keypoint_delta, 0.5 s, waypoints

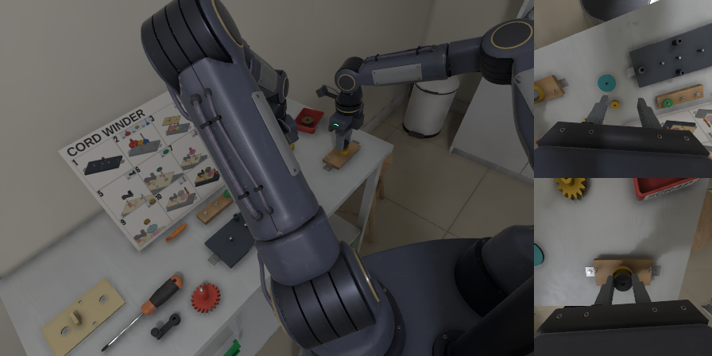R 176 646 716, 0 100 0, 63 0 78, 31. L -26 580 587, 0 100 0, -92 0 -40, 52. Base. Camera 696, -6 74 67, 100 8 0

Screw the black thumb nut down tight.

R500499499511500541488500461 L500500500500500500500500500 B500500500
